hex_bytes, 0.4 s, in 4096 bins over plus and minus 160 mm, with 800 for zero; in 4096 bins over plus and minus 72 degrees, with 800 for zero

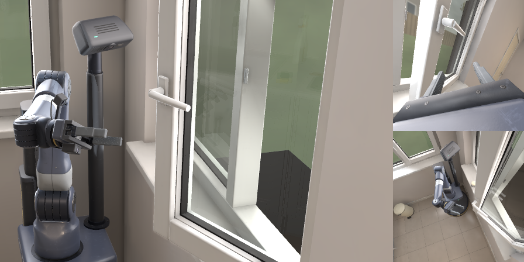R -176 621 1413, 93 -12 -34, -35 -57 -75, 71. Camera 952, 2 39 92, 100 -5 0

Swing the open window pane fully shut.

9C5975A518E49D75505BB
